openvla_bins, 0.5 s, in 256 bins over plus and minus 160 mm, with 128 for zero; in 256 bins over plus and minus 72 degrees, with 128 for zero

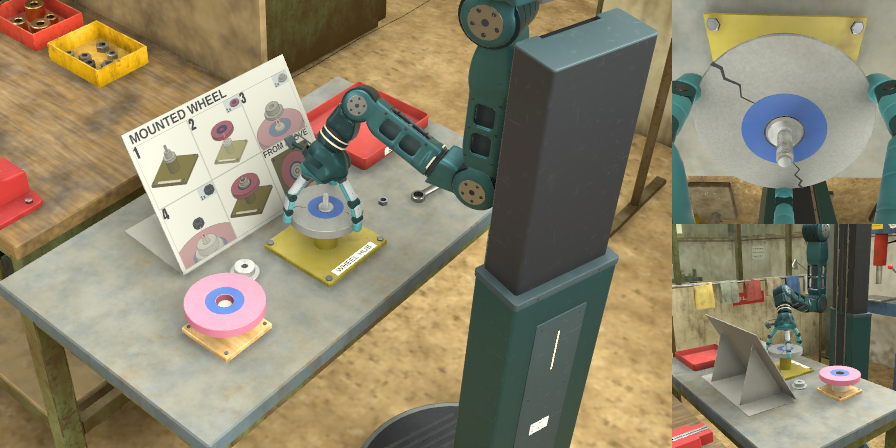R -20 -31 2037, 0 76 64, 94 -22 26, 141, tips 0 -79 153, 69 40 153, -68 39 153. Base. Camera 1392, 1 -76 -65

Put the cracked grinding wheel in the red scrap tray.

128 94 100 128 128 128 218 128 128 128 128 128 128 128 128 128 128 128 128
